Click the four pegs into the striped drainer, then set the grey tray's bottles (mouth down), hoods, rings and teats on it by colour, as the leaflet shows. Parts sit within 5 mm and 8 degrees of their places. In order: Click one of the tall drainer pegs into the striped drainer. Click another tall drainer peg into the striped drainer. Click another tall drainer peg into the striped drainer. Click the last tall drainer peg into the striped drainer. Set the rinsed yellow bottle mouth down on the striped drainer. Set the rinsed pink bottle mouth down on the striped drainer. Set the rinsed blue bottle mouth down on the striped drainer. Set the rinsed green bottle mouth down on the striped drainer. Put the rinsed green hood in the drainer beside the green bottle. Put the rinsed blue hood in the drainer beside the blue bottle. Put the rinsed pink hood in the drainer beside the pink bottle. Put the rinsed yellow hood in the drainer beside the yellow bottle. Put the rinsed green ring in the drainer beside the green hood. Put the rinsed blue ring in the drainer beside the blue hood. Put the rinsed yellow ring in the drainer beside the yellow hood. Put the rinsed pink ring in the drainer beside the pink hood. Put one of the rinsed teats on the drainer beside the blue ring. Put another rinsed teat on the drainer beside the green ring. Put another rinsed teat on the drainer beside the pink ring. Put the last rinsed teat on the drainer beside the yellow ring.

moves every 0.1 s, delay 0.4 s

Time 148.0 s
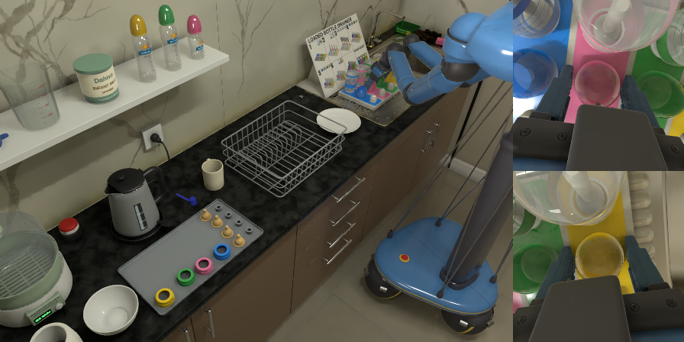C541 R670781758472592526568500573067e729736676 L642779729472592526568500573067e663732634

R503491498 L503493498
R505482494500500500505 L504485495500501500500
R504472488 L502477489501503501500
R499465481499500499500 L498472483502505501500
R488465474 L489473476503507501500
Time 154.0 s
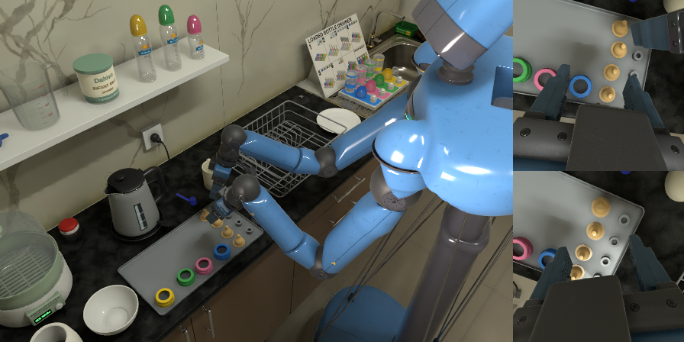C541 R468747508471596506519500598072e559724519 L472744479460583540566495575067e551751442

B499534519
B499530517
B500526515
B500522512
B500518510
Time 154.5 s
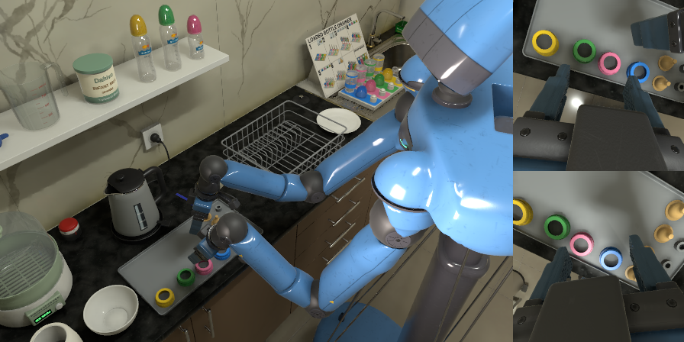C541 R456747473471596503510500600072e545724491 L463744444457583536558495581067e545751413

B500513508
B500509505
hold
hold
hold
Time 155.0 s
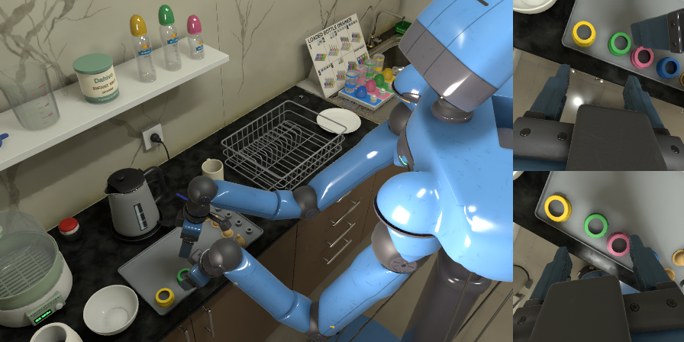C541 R451747453471596502505500600072e539724474 L459744424455583534554495584067e542751396

hold
hold
hold
R500508500
R501517501
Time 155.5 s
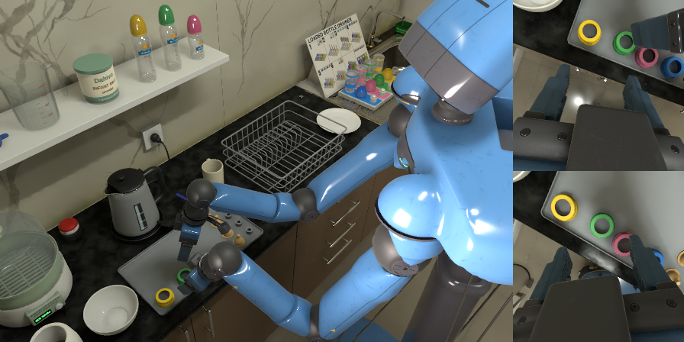C541 R451747451471596501504500600072e538724471 L459744423455583533554495584067e542751393

R501528502
R500536502
R499541501500501500500
R497539501
R497531501
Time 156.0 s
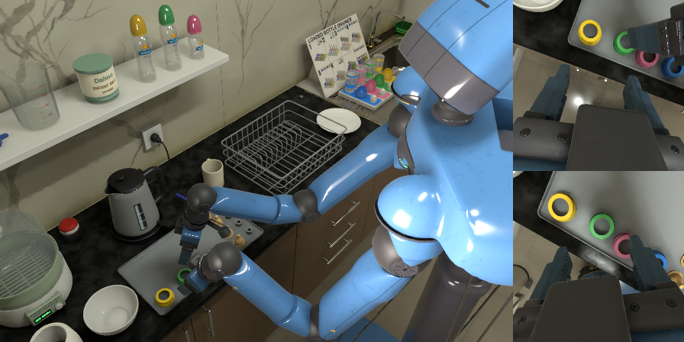C541 R451752451471596501504500600072e539725472 L459744422455583534554495584067e542751393

R496520500
R498509500
hold
R500500500
hold
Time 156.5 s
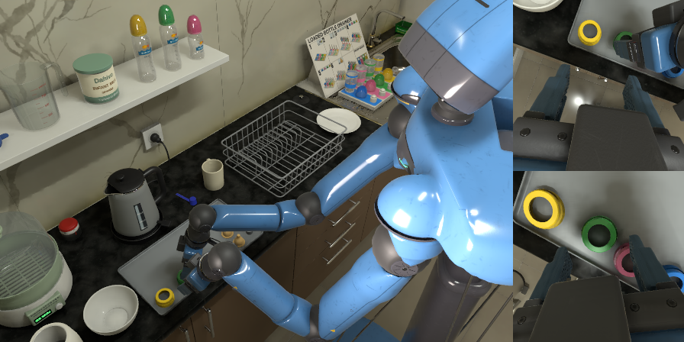C541 R450772452471596502505500600072e543729473 L459744422455583534554495584067e542751394

hold
R498508501
R495517501
R493521501
R494520500
R496515500
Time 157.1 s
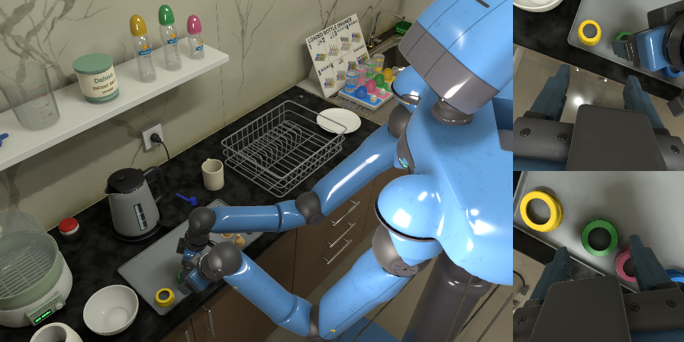C541 R449773452471596502505500600072e542729473 L459744422455583534554495584067e542751394

R498508500
R499503500
hold
hold
R500500500500500500472
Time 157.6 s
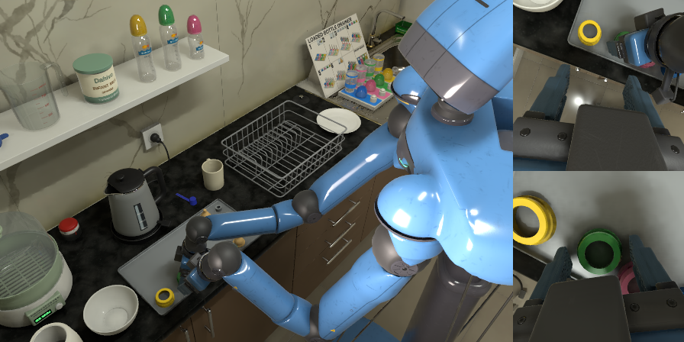C541 R446783452471596502505500600072e540727473 L459744422455583534554495584067e542751394

hold
hold
hold
hold
hold
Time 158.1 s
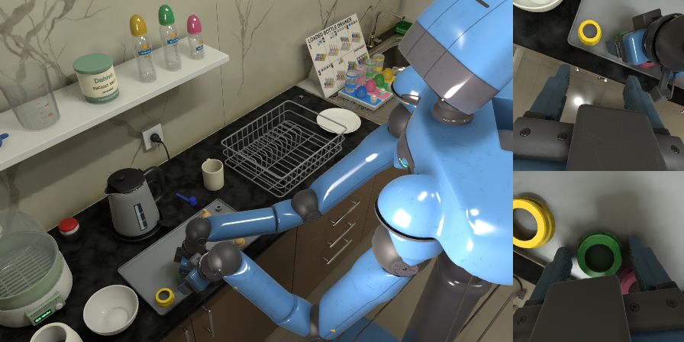C541 R446784452471596502505500600072e540727473 L459744422455583534554495584067e542751394

hold
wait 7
R501489501 L503503508499500499500
R502479505 L506507517498500498500
R506472518 L510511528497500497500
R510470532 L513515538496500496500
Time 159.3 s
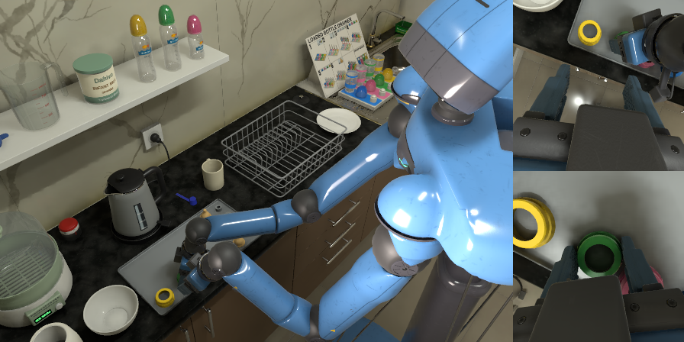C541 R446784452471596502505500600055e540727473 L459744422455583534554495584067e542751394

R513472543 L515517544496501495500
R514474548 L516518545496501495500
R515476549 L516518545496500495500
R515476549 L515518545496500495500
R515476549 L515518546496501495500
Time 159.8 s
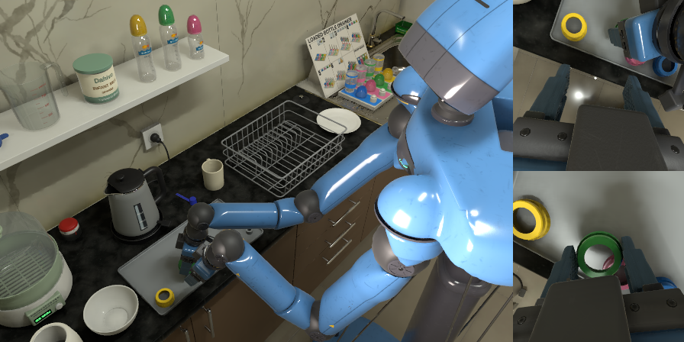C541 R448773459470595502505500600055e543730477 L463749434459586530554496584067e544751398

R515476550 L516519545495501495500
R514479549 L513520541496501495500
R513484546 L510522536496500495500
R510497532 L505522525497500496500
R506509518 L501519512
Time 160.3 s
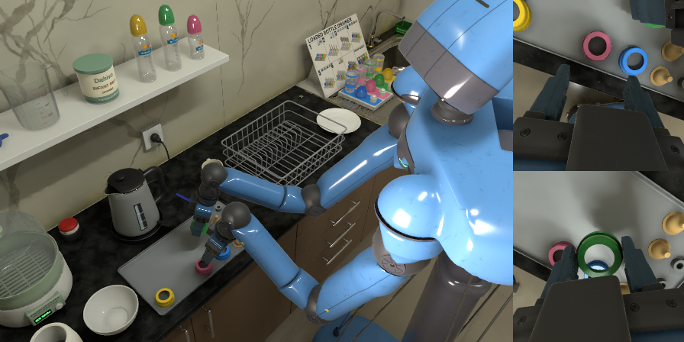C541 R456759486470595501505500600055e547736489 L471759459468592523554498584067e545750408

R502509507 L499510503500500499500
R500502501
hold
L500500500
L500501501
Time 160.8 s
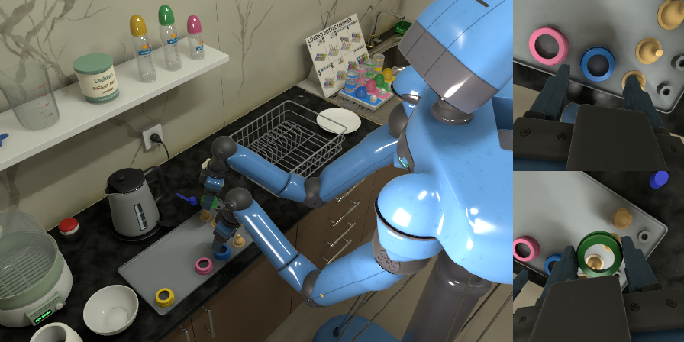C541 R462755506471596501505500600055e549737497 L476771476475595516554500584067e544747416

L498508502
L496517503
L495521503
L495520503
L496514502
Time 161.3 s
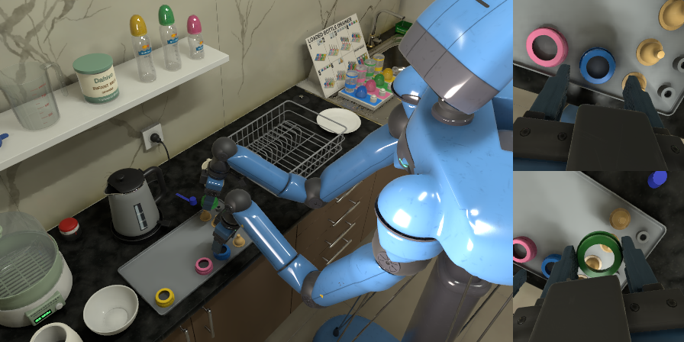C541 R462756506471596502505500600055e549737498 L475772476475596516554500584067e544747416

L498508501
L499503501
L500501500
hold
L500500500500501500471
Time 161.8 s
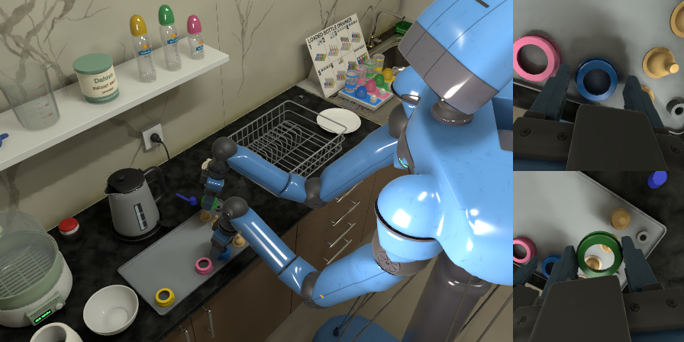C541 R462756506471596502505500600055e549737498 L473781477476596516554500584067e544747416

hold
L500499500
hold
hold
hold
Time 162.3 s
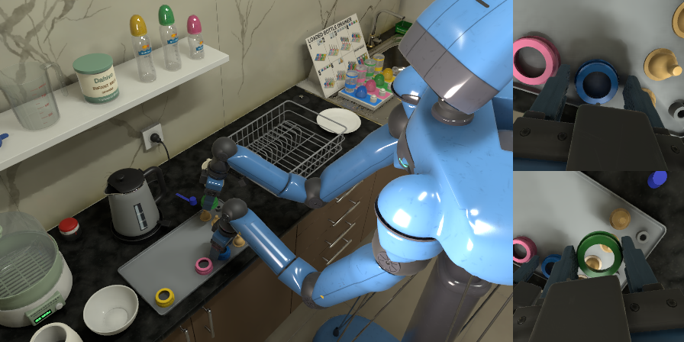C541 R462756506471596502505500600055e549737498 L473782477476596516555500584067e544747416

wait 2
R502497501500500501500 L500490500500498501500
R503494501500500502500 L499477499501497501500
R504492501500499502500 L497463496503493502500
R505489501500499502500 L495453493504488504500
R506487502500498503500 L492447490505486505500
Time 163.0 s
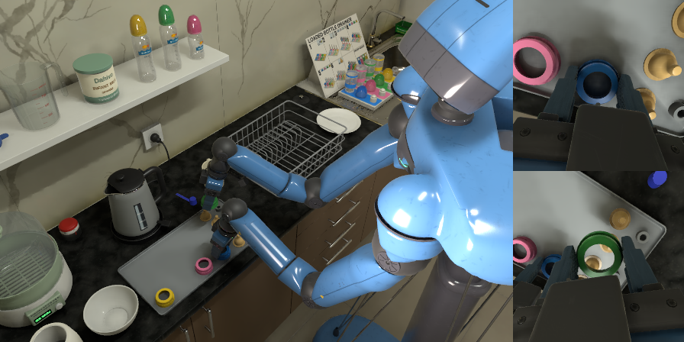C541 R462755506471596502505500600055e549737498 L473782477475596516555500584049e544747416

R506485502501498504500 L491446488505486505500
R505486502501499503500 L490447488505486504500
R505488502500499503500 L491452489505486504500
R504491502500499502500 L493470491504489503500
R503494501500499501500 L495490493502492503500
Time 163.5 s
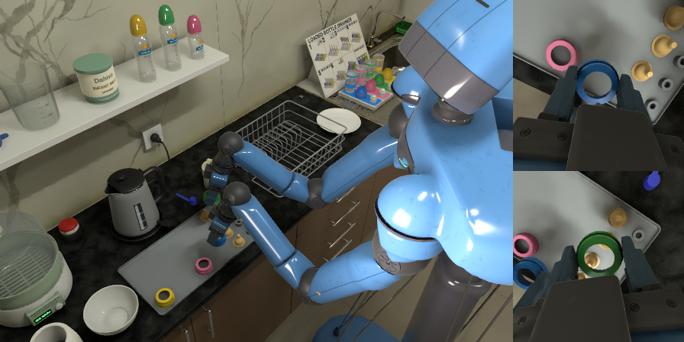C541 R465750507466594501503500600055e551739498 L470758474466592518538497592049e542746418

R501496500 L497499496
hold
hold
hold
hold
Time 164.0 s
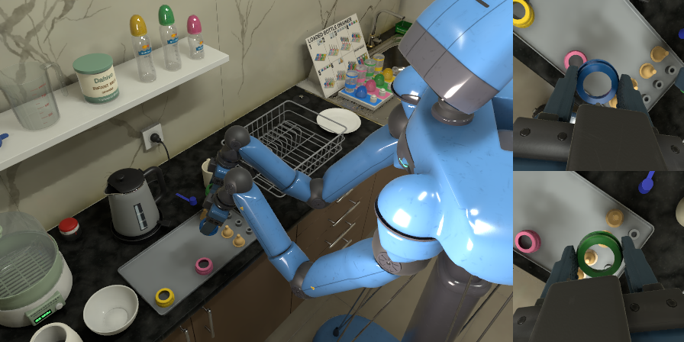C541 R467745508462592501501499600055e552739499 L466742469457589516519492598049e537743421

hold
hold
L501501500
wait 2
L500499500
hold
B500497499
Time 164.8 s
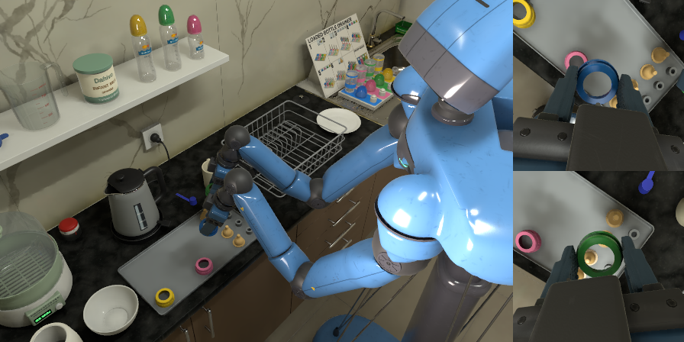C541 R467745508462592501501499600055e552739499 L466742469456589516519492598049e537743420

B500493496
R501499501500500501500 B500488493
L501499502500500500500 B500483491
B500477488
L501500502 B500473485
B500469483
B499465481
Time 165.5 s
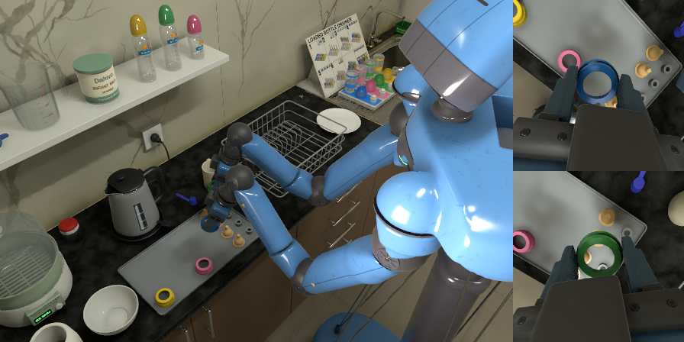C541 R469744513461592502503499600055e553739502 L467742474457589517521492597049e538743424

B499460478
B499456475
B499452474
B499449472
R501500501 B499446470
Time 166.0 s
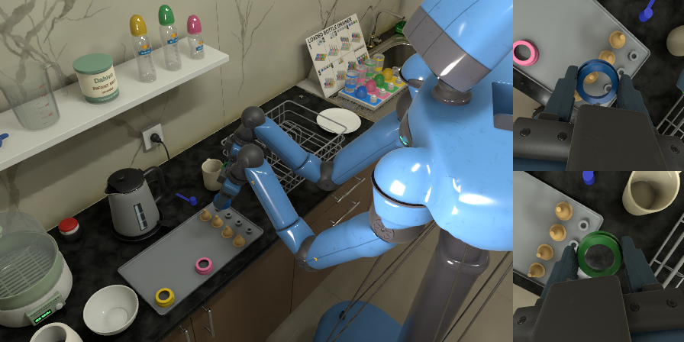C541 R479745538461592504509499600055e563739520 L475742499458589520527491596049e542743443

B499443468
B499441468
B498439467
B498437465
B498435464
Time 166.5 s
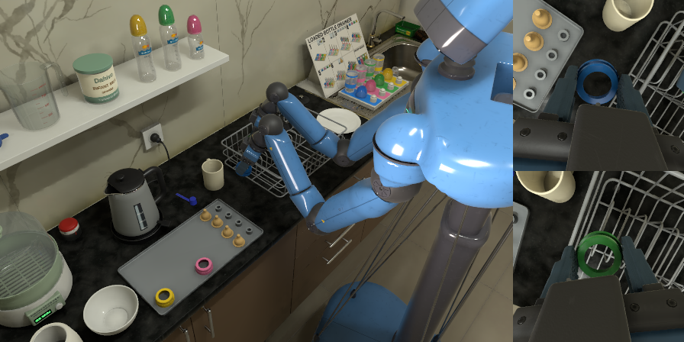C541 R501745578462592508520499598055e581739550 L492742540460589524537492592049e552743475

B498434464
B498434464
B498434463
B498434463
B498434464
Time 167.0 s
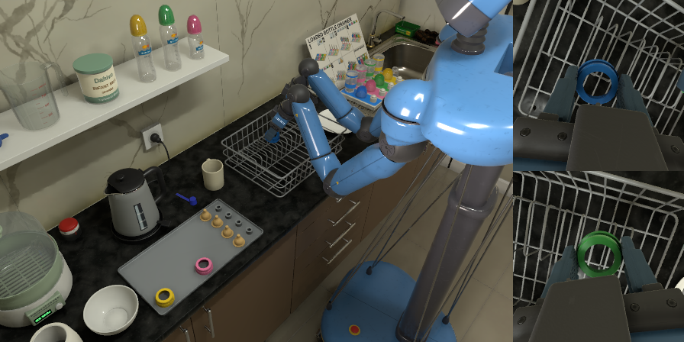C541 R532745623463592513532499595054e608740584 L519742586464589529549492587049e570743514

B498435465
B498437465
B499438466
B499440467
B499443468
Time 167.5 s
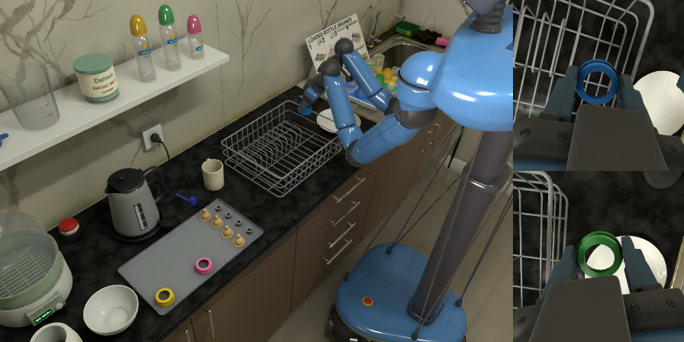C541 R572745666466592518545499589054e641740617 L554742632468589534561492579049e594743553

B499446470
B499449472
B499451474
B499455475
B499459477
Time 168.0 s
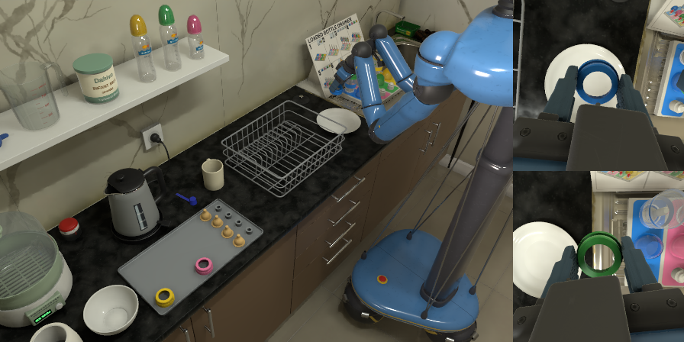C541 R614745700468592522556500583054e676740643 L591742668473589537570492571049e621743585

B499464480
B500468483
B500473485
B500477487
B500482490
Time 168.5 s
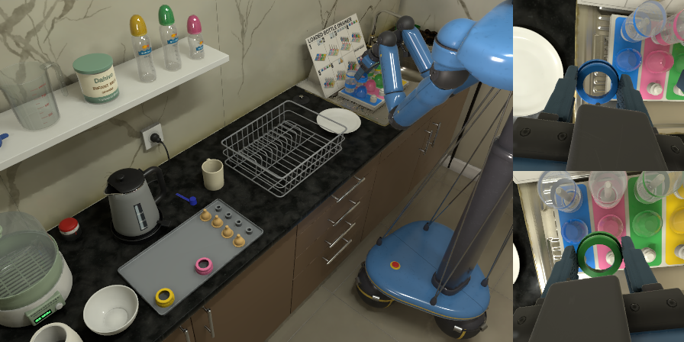C541 R647745722470592525564500577054e705740660 L622742692476589540577492564049e645743608

B500487493
B500492495
hold
hold
hold
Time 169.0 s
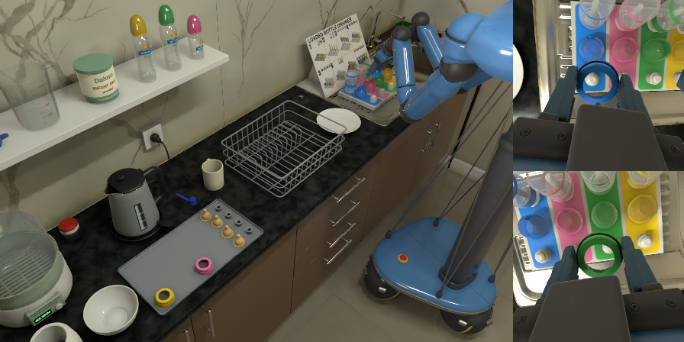C541 R665745732472592527568500574054e722740668 L639742704478589541580492560049e659743619

hold
hold
hold
R501508500499500500500 L501508499498500500500
R501517499499500499500 L501517498496500499500
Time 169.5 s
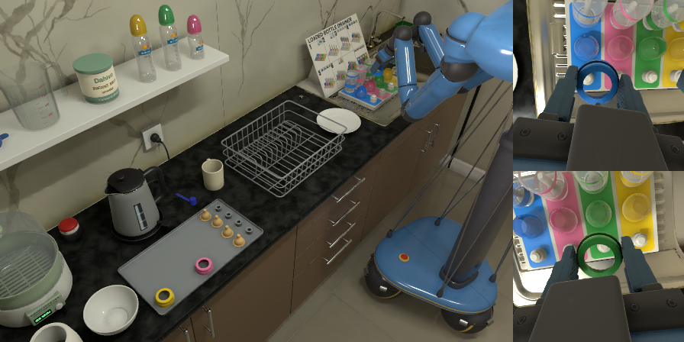C541 R667745733472592527568499573054e724740669 L640742705479589541580492559049e661743621

R503528498498500498500 L502528498494500499500
R503536498497500497500 L503537498493500499500
R504541498496501497500 L503541498492500498500
R503539499497501497500 L503540497491501498500
R502531499498500498500 L502531498493501499500
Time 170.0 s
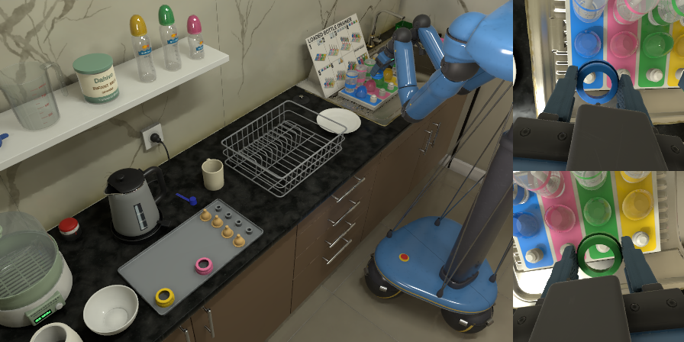C541 R668750733473593526568500573054e725741668 L641747704479590537580493560049e661743620

R501521499498500499500 L501521498496500499500
R501510499499500499500 L500510499498500499500
R501503499
hold
hold
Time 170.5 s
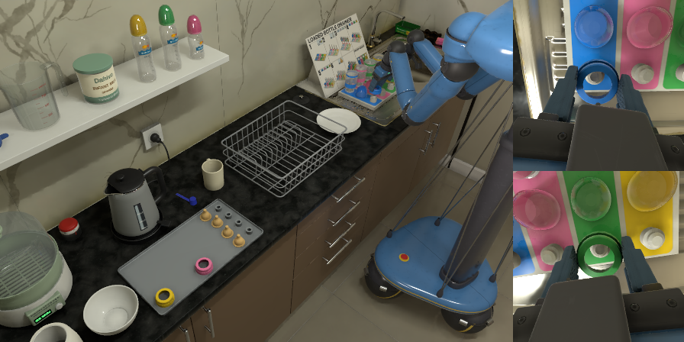C541 R669769732478595520568500573054e729744664 L642767703482595524580500560049e661745617

hold
hold
R499508500 L500509499
R499517499 L499518498
R499521499 L499521499
R499519500 L500519500
